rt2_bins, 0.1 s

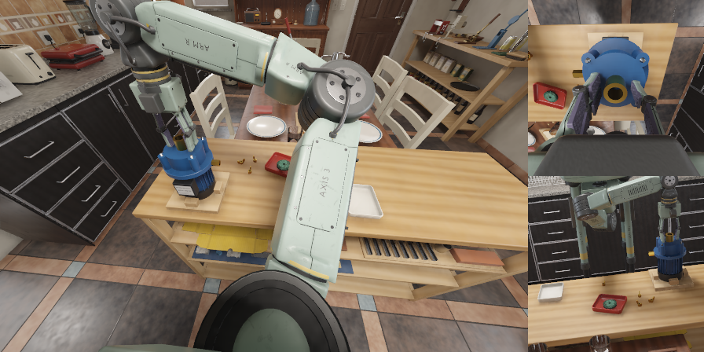R 601 261 215, 0 0 -100, 2 100 0, 50. Base. Head 5 47. Camera 236 7 490, 68 6 -73, 9 -100 0

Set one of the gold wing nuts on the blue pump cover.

0 128 128 138 128 128 128 149 128 128 128 128 128
